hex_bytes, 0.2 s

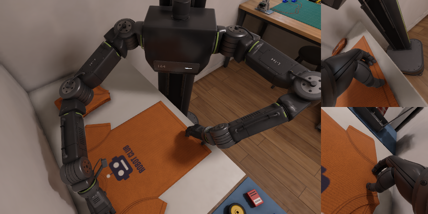R -190 725 110, 0 100 0, 61 0 -79, 33, tips 13 16 104, 17 62 105, 4 62 105, -10 57 102, -24 58 91. L 159 723 379, 0 100 0, 61 0 -79, 52, tips 13 -7 104, 18 -72 106, 3 -72 105, -10 -72 102, -23 -74 92. Base. Camera 738, -1 79 61, 100 1 0

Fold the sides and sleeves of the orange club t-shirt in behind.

7FB80A8068008008009618008008008008008008008008008008008008008008007FE803816800800800587800800800800800800800800800800800800800800800800800800
